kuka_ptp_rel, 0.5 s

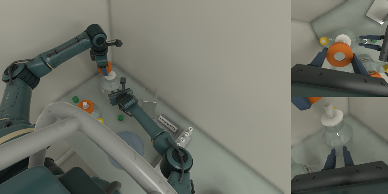R joints 69 -21 -98 48 -120 28 -160, 497 312 116, 36 68 -64, 88 -47 0, 21. L joints 63 58 -49 88 68 -100 159, 519 400 227, 14 5 -99, -66 -74 -13, 68. Torso joints 449. Base. Camera 134 -33 846, 50 24 -83, 58 -81 12

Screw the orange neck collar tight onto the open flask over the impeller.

R: PTP_REL {A1 -0.08, A2 -0.01, A3 -0.02, A4 -0.10, A5 0.04, A6 -0.08, A7 -0.10}
R: GRIP(15.8)
L: PTP_REL {A1 1.47, A2 -5.22, A3 -2.76, A4 -9.45, A5 1.72, A6 -2.10, A7 0.90}
L: GRIP(58.0)
